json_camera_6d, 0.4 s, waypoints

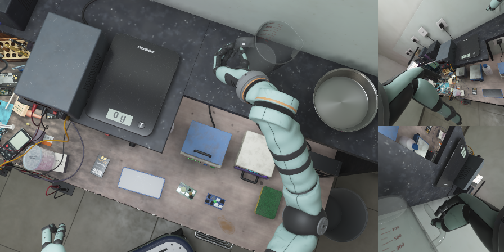R 96 -160 900, 18 -81 56, -94 2 34, 5, tips 15 29 105, 18 49 105, 3 44 104. L -207 223 735, 0 17 99, 43 89 -15, 81, tips 13 10 103, 18 -89 104, 3 -89 105. Camera 2208, 0 -16 -99
{"right": {"position": [0.096, -0.160, 0.900], "rotation": [0.291, 0.587, 0.755, -0.939, 0.024, 0.343], "gripper": 0.005, "thumb": [0.015, 0.029, 0.105], "index": [0.018, 0.049, 0.105], "middle": [0.003, 0.044, 0.104]}, "left": {"position": [-0.207, 0.223, 0.735], "rotation": [0.904, -0.422, 0.071, 0.428, 0.891, -0.151], "gripper": 0.081, "thumb": [0.013, 0.010, 0.103], "index": [0.018, -0.089, 0.104], "middle": [0.003, -0.089, 0.105]}}

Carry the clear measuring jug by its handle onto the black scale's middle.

{"right": {"position": [0.026, -0.132, 0.886], "rotation": [0.374, 0.527, 0.763, -0.927, 0.202, 0.315], "gripper": 0.000, "thumb": [0.012, 0.043, 0.100], "index": [0.017, 0.038, 0.102], "middle": [0.003, 0.042, 0.104]}, "left": {"position": [-0.208, 0.224, 0.736], "rotation": [0.904, -0.422, 0.070, 0.428, 0.891, -0.150], "gripper": 0.081, "thumb": [0.013, 0.010, 0.103], "index": [0.018, -0.089, 0.104], "middle": [0.003, -0.089, 0.105]}}
